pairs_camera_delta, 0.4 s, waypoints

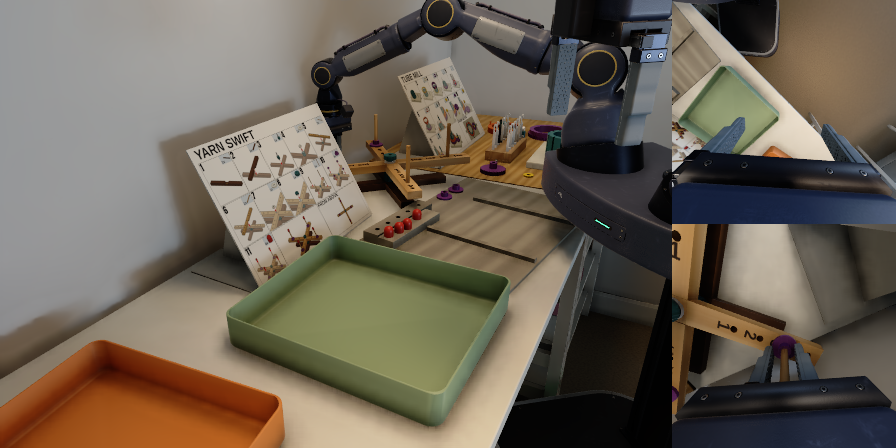R -13 -174 1416, 3 90 42, -80 28 -53, 29. L 254 -108 530, 3 90 42, 16 41 -90, 110. Base. Camera 540, -3 -91 -42

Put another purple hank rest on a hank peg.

R: position x=-1 y=-73 z=-34 rotation rx=+0.0 ry=+0.0 rz=+0.1 | L: position x=+0 y=+0 z=+0 | base forward=+0 left=+0 turn_left=+0.0
